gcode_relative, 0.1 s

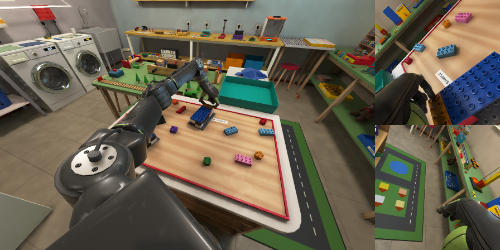R 353 -468 254, 0 0 -100, 100 0 0, 96, tips 15 -12 123, 21 106 124, 4 106 125, -13 107 122, -28 104 102. L 572 376 58, 0 0 -100, -18 98 0, 31, tips 15 -15 108, 16 -77 108, 6 -45 62, -10 -42 56, -22 -42 51. Base. Head 44 45. Camera 75 53 486, 51 50 -71, 70 -71 0

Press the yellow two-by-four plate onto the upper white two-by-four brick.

T2 G91 G1 X0.2 Y0.0 Z1.1 A0.0 B0.0 C0.0 S36.5
T2 M100 (thumb) 0.5 1.0 1.5
T2 M100 (index) 0.0 -1.1 0.3
